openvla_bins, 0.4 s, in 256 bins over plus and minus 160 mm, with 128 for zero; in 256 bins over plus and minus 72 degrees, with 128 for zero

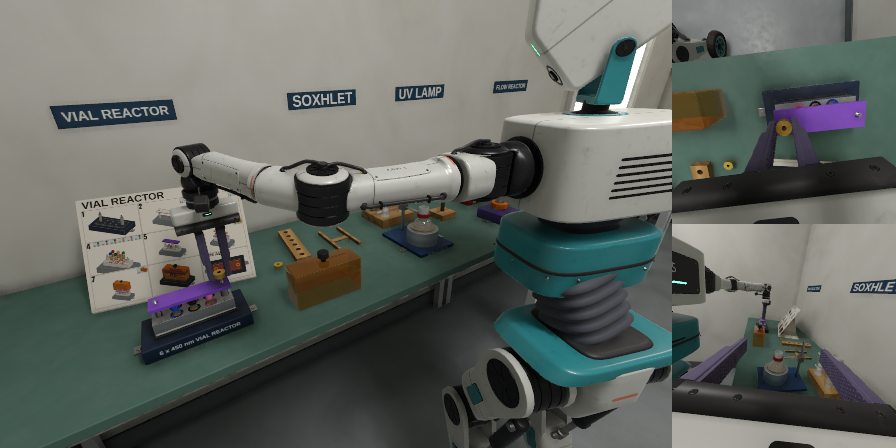R 531 -213 1026, -95 22 -21, -28 -40 87, 128. L -271 111 712, 4 91 40, -85 25 -47, 26. Base. Camera 1331, -5 -91 -41

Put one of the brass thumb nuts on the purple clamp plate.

128 128 128 128 128 128 255 129 132 130 128 128 128 37 128 128 128
